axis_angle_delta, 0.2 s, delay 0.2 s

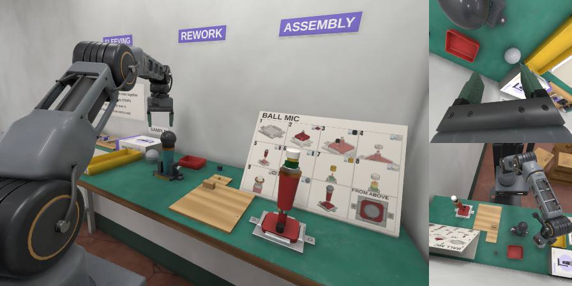R 613 165 186, 5 1 -100, -60 80 -2, 71. Base. Camera -63 -305 319, 92 31 -25, 34 -94 7

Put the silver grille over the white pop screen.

position: 1.3 4.9 -6.8; rotation: -0.09 0.33 0.94 7.6
